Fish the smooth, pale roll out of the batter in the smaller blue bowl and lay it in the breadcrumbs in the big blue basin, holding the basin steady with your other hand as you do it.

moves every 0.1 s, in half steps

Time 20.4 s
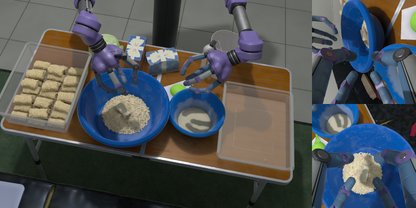C556 R482796475548582469413540473066t500457679i543500679m500543679r457500679 L545801488417552481520560577050t500535679i535500679m500466679r465500679

hold
hold
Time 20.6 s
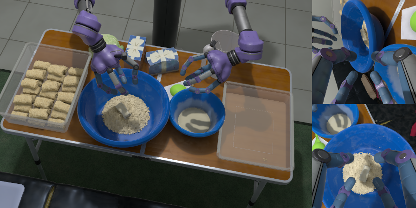C556 R482796475548582469413540473066t500457679i543500679m500543679r457500679 L545801488417552481520560577050t500535679i535500679m500466679r465500679

hold
hold
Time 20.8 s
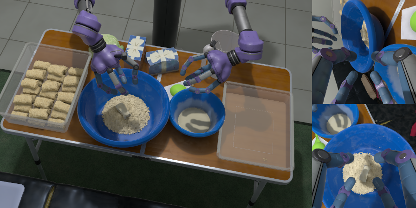C556 R482796475548582469413540473066t500457679i543500679m500543679r457500679 L545801488417552481520560577050t500535679i535500679m500466679r465500679

hold
hold
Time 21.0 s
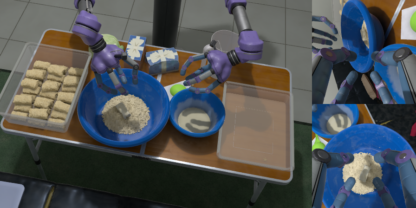C556 R482796475548582469413540473066t500457679i543500679m500543679r457500679 L545801488417552481520560577050t500535679i535500679m500466679r465500679

hold
hold
